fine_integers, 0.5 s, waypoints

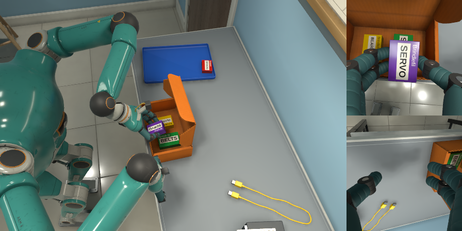R 505 -246 133, 14 26 -96, -23 95 22, 66, tips 0 -42 145, 12 41 147, -12 40 147. L 493 -56 121, 60 12 -79, 21 -98 1, 33, tips 0 24 145, 12 -26 146, -12 -26 146. Base. Camera 524 -587 991, 3 56 -83, 100 -4 1
50476,-24567,13287,-3240,29335,3623,6552,0,-4195,14544,1151,4106,14686,-1151,4029,14657,49277,-5598,12106,-28997,-3126,-9945,3269,0,2420,14458,1152,-2550,14641,-1152,-2569,14616,0,0,0

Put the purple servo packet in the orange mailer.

50474,-24613,13272,-3237,29332,3634,6603,0,-4240,14618,1151,4104,14698,-1151,4028,14659,52083,-4802,7464,-29547,-3204,-8632,1808,0,-740,12984,1152,227,13645,-1151,59,13670,0,7,0
